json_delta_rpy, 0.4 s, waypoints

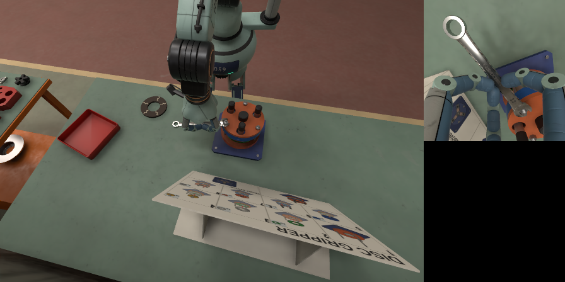R 481 -82 108, -6 2 -100, -44 89 4, 8, tips 0 -9 133, 18 9 133, -7 2 133. Base. Camera 806 -47 614, -48 -2 -88, 1 100 -2

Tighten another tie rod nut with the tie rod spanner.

{"arm": {"position": {"x": -8.3, "y": -1.3, "z": 0.1}, "rotation": {"roll": 0.5, "pitch": 0.2, "yaw": -1.0}, "grip": 0.00, "thumb": {"thumb_x": 0.0, "thumb_y": 4.3, "thumb_z": -2.3}, "index": {"index_x": -5.6, "index_y": -2.0, "index_z": -3.3}, "middle": {"middle_x": 4.5, "middle_y": -0.7, "middle_z": -3.1}}, "base": {"forward": 0.1, "left": 0.1, "turn_left": 0.0}}
